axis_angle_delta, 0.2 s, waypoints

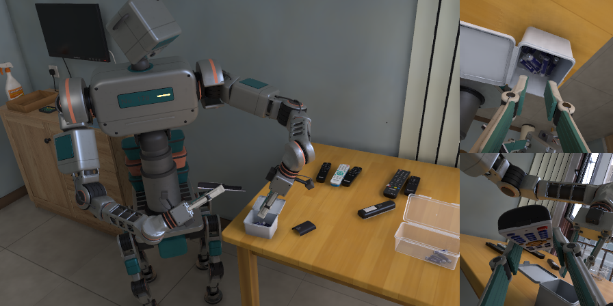R 500 186 140, -12 93 34, 87 -7 49, 44. L 602 319 91, -25 -39 -89, 86 -51 -1, 26. Camera 1722 -11 923, -87 18 -46, 24 97 -8

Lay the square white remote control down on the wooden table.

right position: -1.9 -0.4 0.3; rotation: 0.13 -0.97 0.19 18.6; gripper: 3.4
left position: -2.4 -0.4 4.2; rotation: -0.69 -0.30 -0.66 12.7
